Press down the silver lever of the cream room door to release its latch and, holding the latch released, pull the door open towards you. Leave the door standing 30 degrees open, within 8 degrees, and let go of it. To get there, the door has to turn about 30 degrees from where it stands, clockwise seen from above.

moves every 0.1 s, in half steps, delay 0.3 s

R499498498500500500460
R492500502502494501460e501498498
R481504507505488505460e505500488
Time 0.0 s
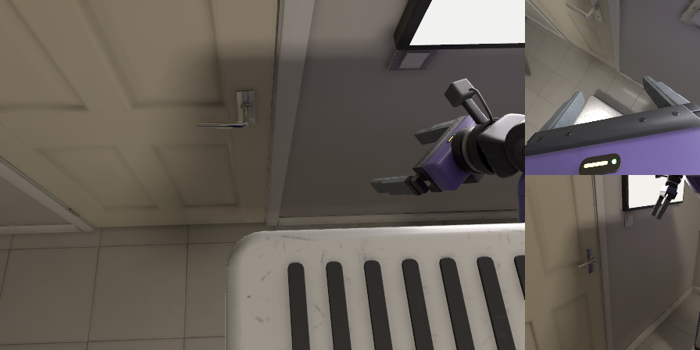C567 R563656320472591531570497572110e603659248

R470510512508480508460e506498486
R461514517511472509471e504506491
R457514518516468512500e496528501
R457514518518468512500e490544509
R459514517520468511500e487550512
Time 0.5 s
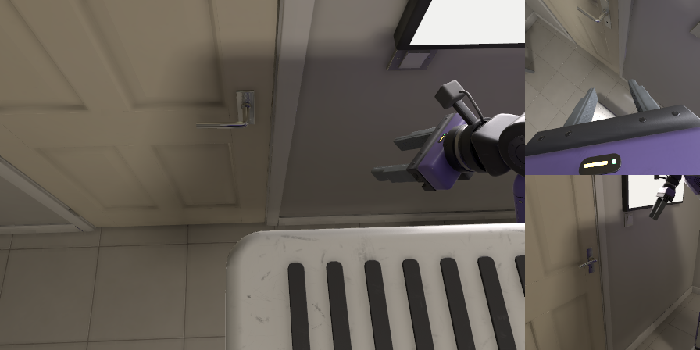C567 R556659323463587532558495581049e604660246

R459514516520470511500
R461514515522472511500
R461514515525472510500
R464514512527474509500e474568509
R464516512527476509500
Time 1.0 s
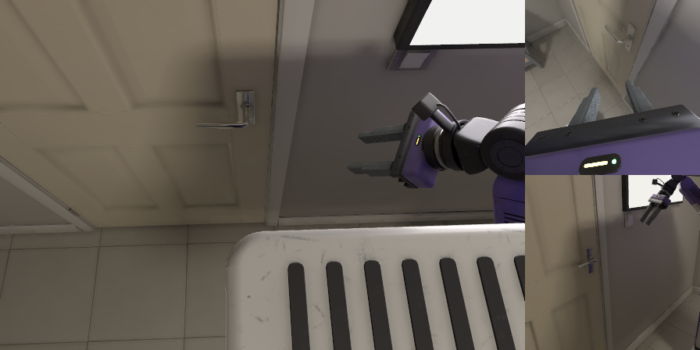C567 R545663328444576533533484593049e600673249

R464518512529480509500
R464518512533482506500
R462518513534484503500
R462520513536488503500
R460522513535492501500e446582498
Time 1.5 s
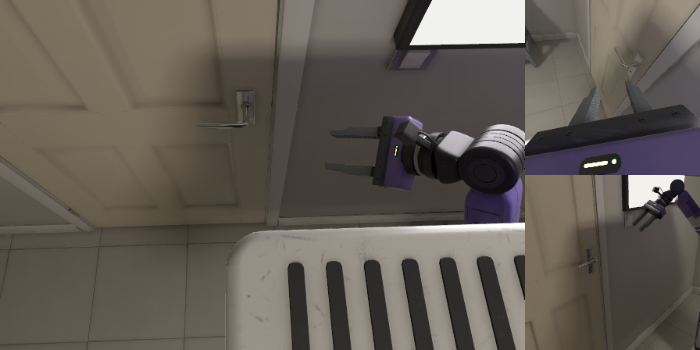C567 R535668332431561539515459590049e593690250

R457524516537494498500e433586504
R451528520536498496500e425584500
R448532523536502494500e420582495
R441534527537506490500e409578494
R434536531534508487500e406572491
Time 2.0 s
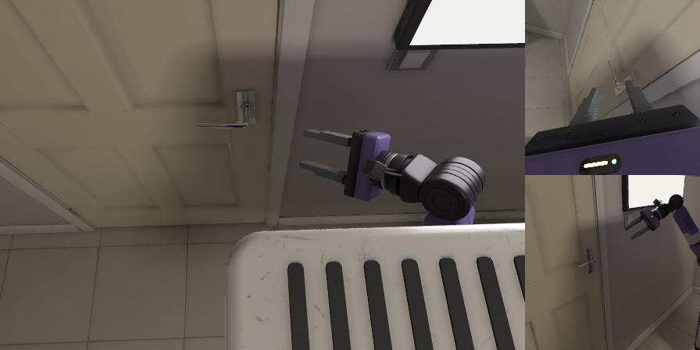C567 R523675337428546552508431572049e577712250

R427542537531512483500e415560486
R422546540526516482500e425550483
R420546543519520480500
R419546545510522476500
R424544542500524477500
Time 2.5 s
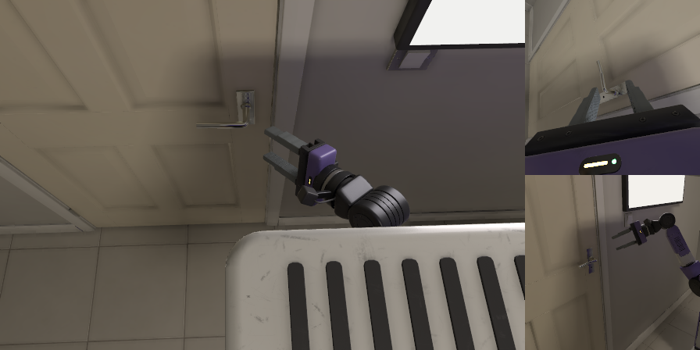C567 R504687346439536571502412547049e554730247

R434542539490528480500
R450534530483528482500e477472560
R470522521477526486500e488460570
R487512512477522492500e493460564
R495506504482516497500e501466548
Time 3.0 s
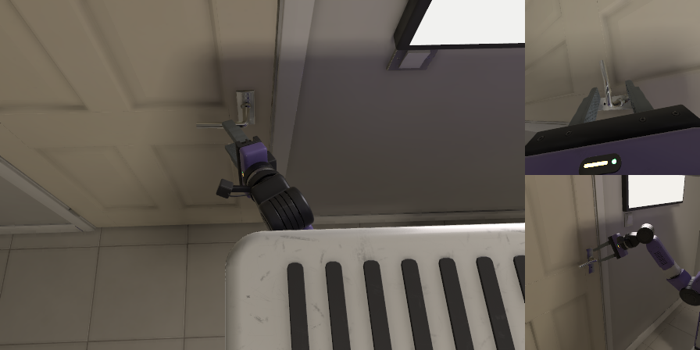C567 R485699357465548580494413550049e541730256

R500502500489510499500
R501500498
hold
hold
hold
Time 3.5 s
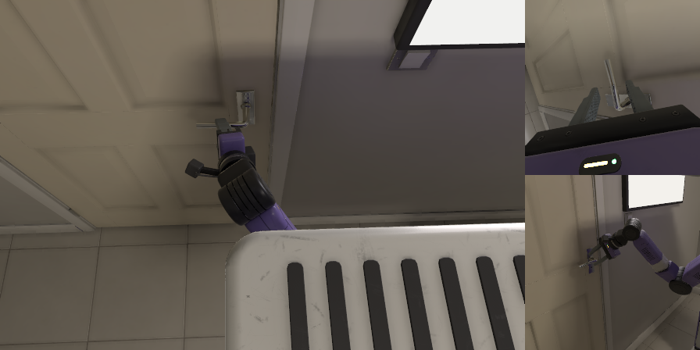C567 R483701358477560577498421561049e540723266

hold
hold
R501494498
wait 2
R499502502
R492518525
R484536548e493498506
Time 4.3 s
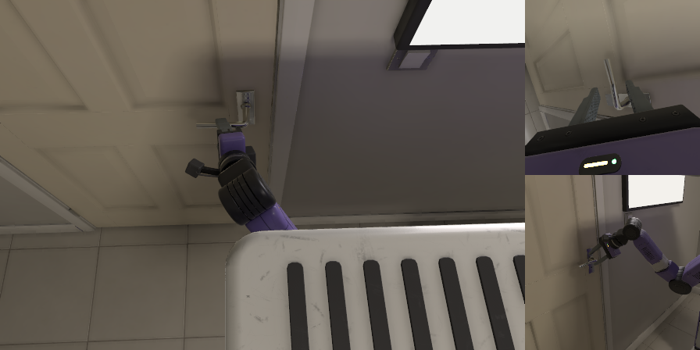C567 R483701358477560577498421561049e540723266

R481544557e494496508
R482542555e489496507
R486530539
R493516521500500500460
R496508509500500500460
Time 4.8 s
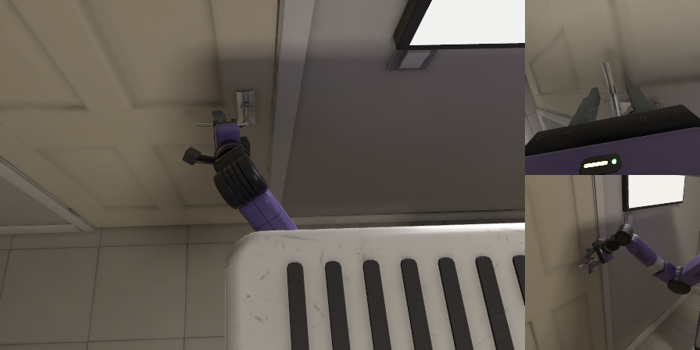C567 R479710370477560576498421562049e538722268

R497502505500500500460
R498500501500500500460
R500498500502500499478
hold
R501498498501502502500
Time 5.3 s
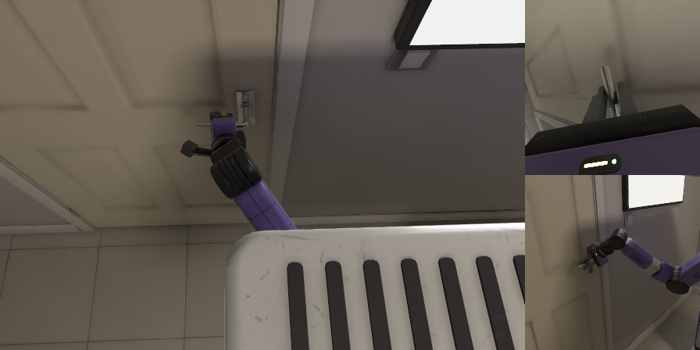C567 R478713374477561576498421562016e537722269

hold
hold
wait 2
R502504499500502492500
R504512501500502479500
R506522500502502468500e499490511
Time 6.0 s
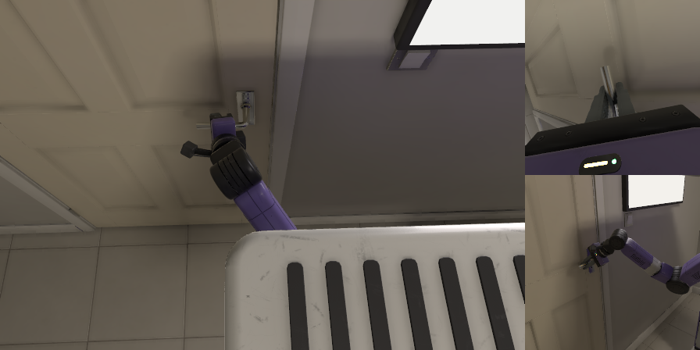C567 R478713374477560576497421562016e537722268

R508528500500500463500e500488515
R510528499500500463500e495490514
R512528499500500461500e495490514
R515528500500500461500e495488514
R516526500500500461500e495488512
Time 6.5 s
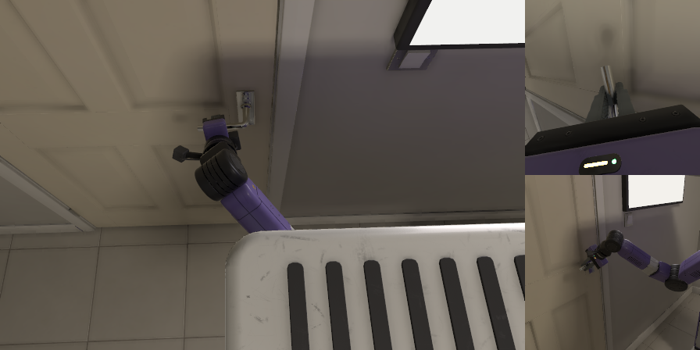C567 R479717374493563577478423561016e537719272

R518526499500500461500e495488512
R518524499500500461500e497490511
R518522499499500465500e497492511
R515518500497500474500e498494507
R510514499498500484500e497496505
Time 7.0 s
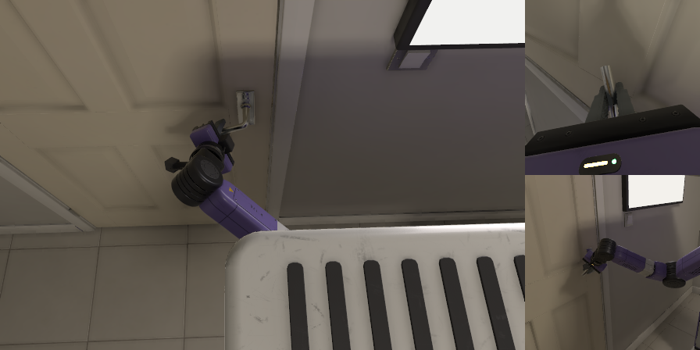C567 R483722374515560578453435559016e536716275

hold
hold
hold
R503508489497502497500
R504508476497504497500
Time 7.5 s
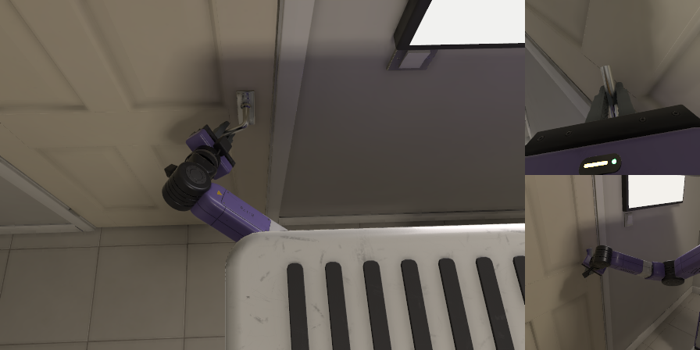C567 R485724374524557579444442559016e535715276

R501508458497506497500
R501508442497510497500e492516486
R496508418497514497500e487520483
R492508405497516497500e480524479
R491510407495514497500e476522480
R487508423495512497500e451544458
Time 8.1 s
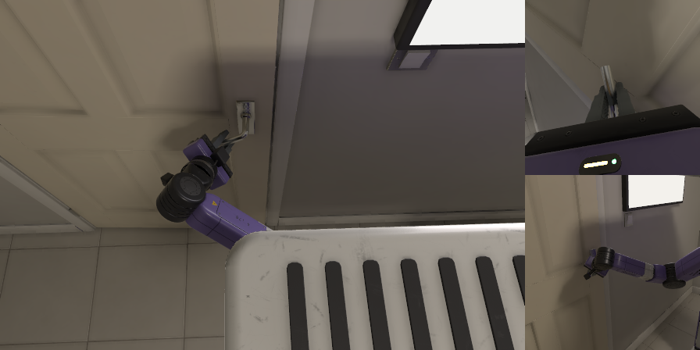C567 R485724364529557577448441562016e533719273

R487508431497510497500e414572420
R484508428497510497500e399572403
R483508424495510497500e404554408
R482510428495510497500e419538417
R485510438496508495500e435526429
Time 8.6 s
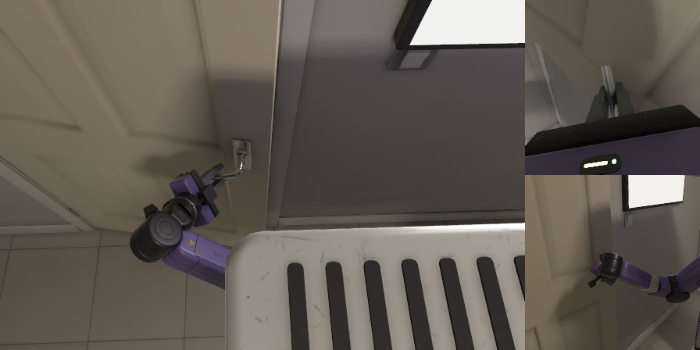C567 R481724341539557572458441569016e516732258

R485510446496506495500e446518438
R486510448495506497500e449514443
R484510448495506497500e454510444
R482510449495506497500e458506445
R482510451495506497500e461504449
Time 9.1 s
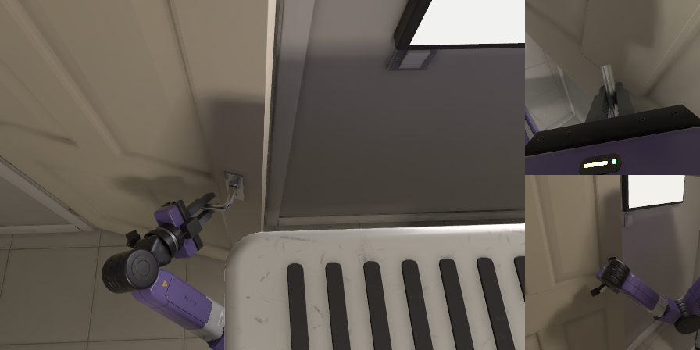C567 R477724324547557568465441573016e498739239

R482510451495506497500e463504450
R480508451495506497500e463502450
R478508450497506497500e465498447
R477508448497506497500e465496447
R475508449495506497500e465494447
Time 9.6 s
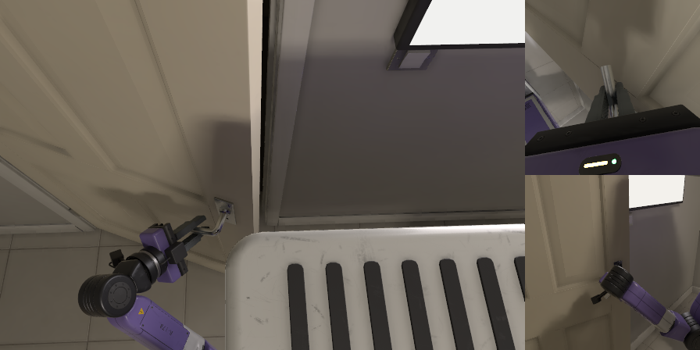C567 R472724311553557563472442576016e486740226

R473508447495506497500e464490446
R469508442495508497500e464488444
R471508448496506499500e468488451
R479508462496504499500e477490463
R491508482e490494480
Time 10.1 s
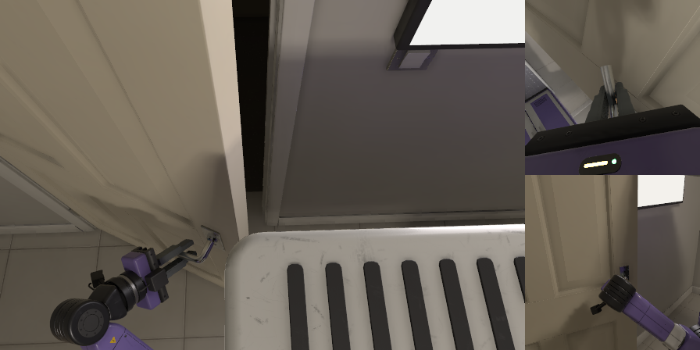C567 R465724296559557558479441578016e475737212

hold
hold
R501508502496496501500
R493502506504496513500e496498485
R488494510511498526500e490494470
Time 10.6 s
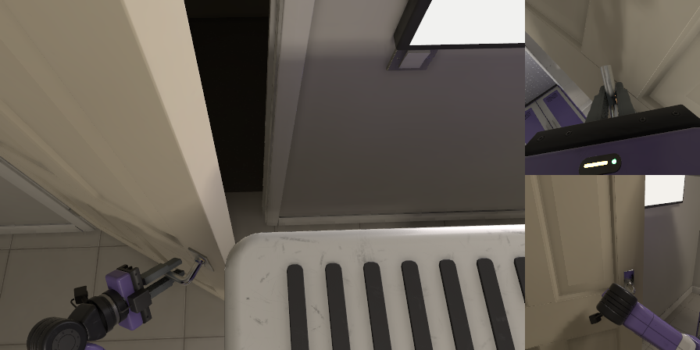C567 R461724289561557555483442579016e472735206

R484490509515498531500e490492463
R484488509515498531500e491492461
R486486508515498533500e491492459
R486484508517498533500e500496469
R487482506517498533500e514506484
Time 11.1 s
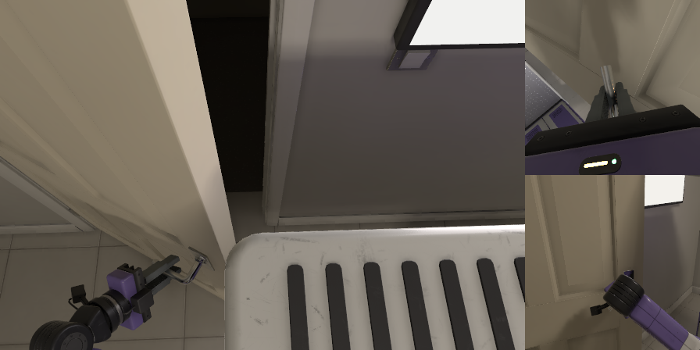C567 R459721291549562562495431573016e469733199

R487482506517498533500e521512494
R491484505516498529500e522512498
R493486504513498523500e522512498
R495490504509498516500
R497494503506498513534
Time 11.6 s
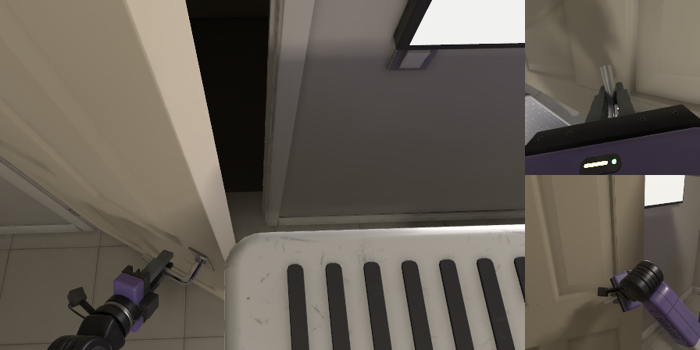C567 R456716292529563572518422560016e471734194

R497496503505498509500
R497496503504500507500
R498492499
R499488488
R493474469
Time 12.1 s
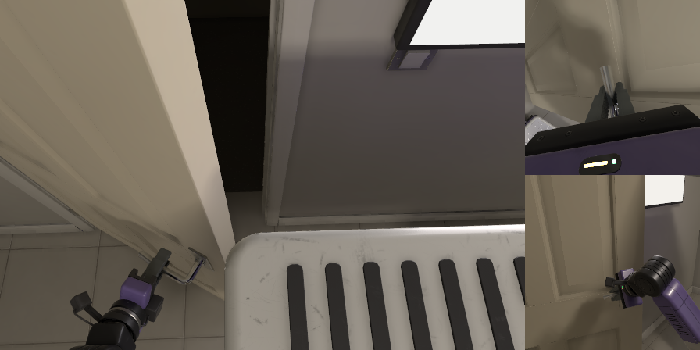C567 R454714293520561577527421555030e474735194

R488458449
R483444432
R481440424e458456431
R483444430e463454427
R488452443e473464447
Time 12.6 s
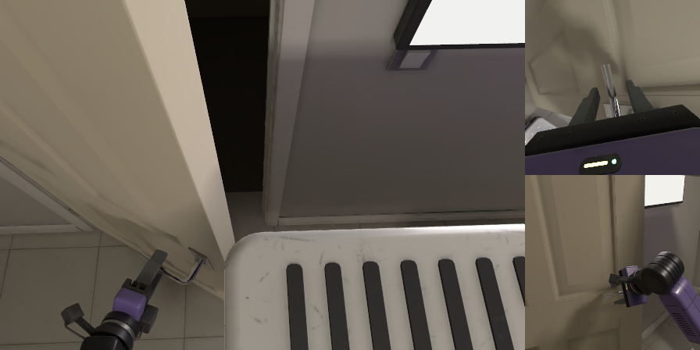C567 R452706284519561577529421555050e469731188

R495472468
hold
hold
hold
hold
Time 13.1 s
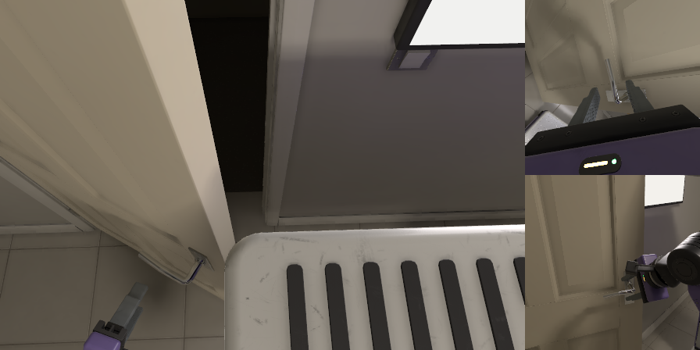C567 R449695270519561577529421555050e463723177

hold
R501500502
hold
R501498502
hold
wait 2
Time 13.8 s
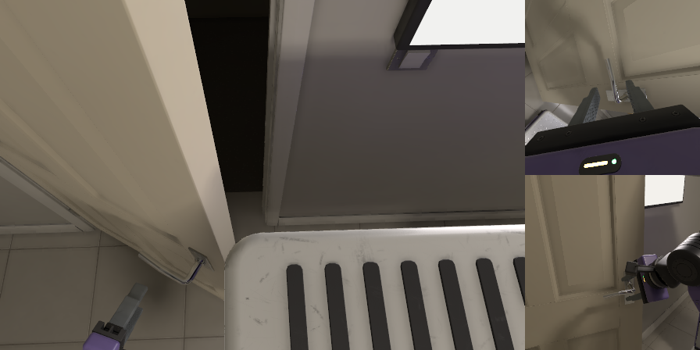C567 R449695270520561577529421555050e463723177

hold
hold
hold
hold
hold
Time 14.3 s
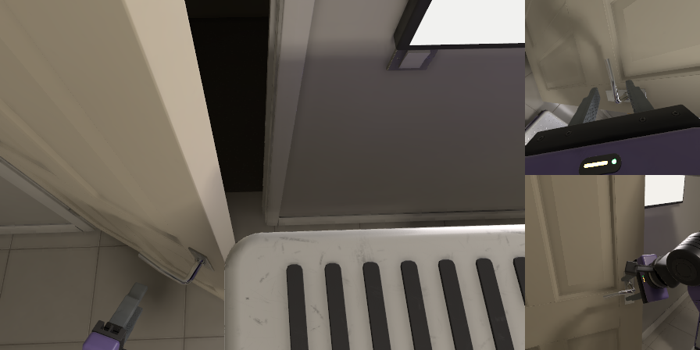C567 R449695270519561577529421555050e463723177

hold
hold
hold
hold
hold
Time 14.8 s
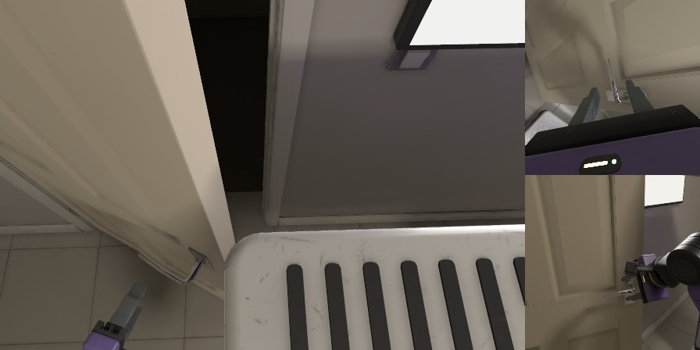C567 R449695270519561577529421555050e463723177

done
